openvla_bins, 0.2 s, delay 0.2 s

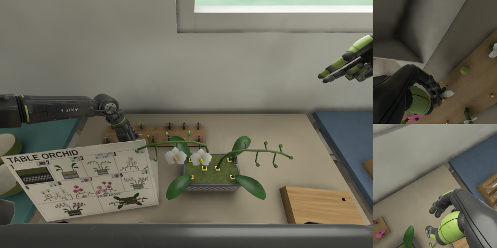R 366 -129 396, -55 50 67, 74 -7 66, 25, tips 15 27 124, 23 67 125, 6 67 125, -10 40 66, -21 39 60. L -238 51 699, 25 6 97, -1 -100 6, 0, tips 15 -39 124, 24 -54 125, 6 -55 125, -10 -41 61, -21 -40 55. Base. Head 0 54. Camera 682, 0 -58 -81

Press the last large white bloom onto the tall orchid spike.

128 128 128 128 128 128 66 128 128 128 128 128 128 128 128 128 128 128 128 128 128 128 130 124 122 128 128 128 0 128 128 128 128 128 128 128 128 128 128 128 128 128 128 128 128 128 128 128 128
